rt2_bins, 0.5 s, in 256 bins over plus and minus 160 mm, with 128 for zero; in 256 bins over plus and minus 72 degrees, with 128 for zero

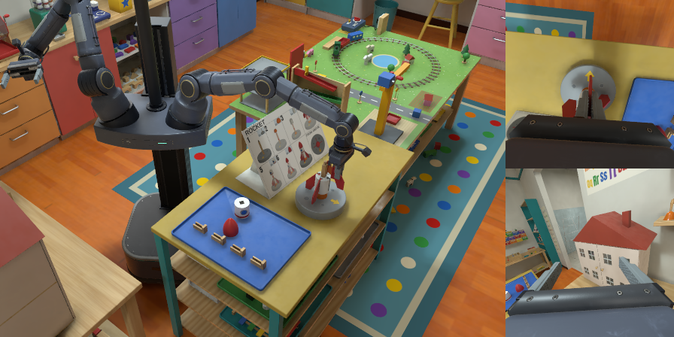R 185 -435 431, 98 18 -7, 18 -98 -10, 110. L 352 755 178, 0 0 -100, 83 -56 0, 5. Base. Camera 1674 497 1328, -76 -3 -65, -5 100 0

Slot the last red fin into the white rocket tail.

0 128 128 128 128 128 128 0 121 119 124 128 128 128 255 128 128 128
